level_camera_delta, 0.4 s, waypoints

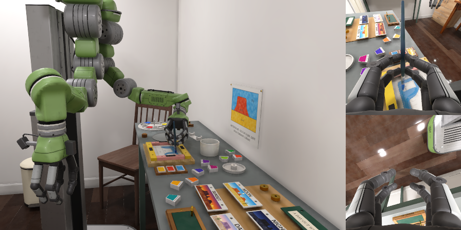R -275 317 583, 0 100 0, 16 0 99, 30, tips 18 -23 147, 18 22 146, -18 23 147, -18 -23 147. L 12 318 1038, -13 50 -85, -99 0 15, 3, tips 19 8 146, 18 -11 145, -18 -10 146, -18 9 146. Base. Camera 413, 0 20 98, 100 -1 0

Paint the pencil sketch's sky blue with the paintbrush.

R500500500500500500499i500499499m500499499r500501499 L461501493499500500497t500473483i499537475m500534479r499464477 B500500500
